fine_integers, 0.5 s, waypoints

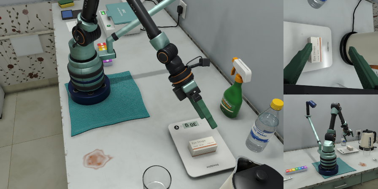R 407 314 160, 52 40 -75, 85 -16 51, 79. Camera 810 -18 712, -70 22 -68, 29 96 0
40745,31359,15982,20706,19859,10783,7932

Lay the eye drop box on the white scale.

done
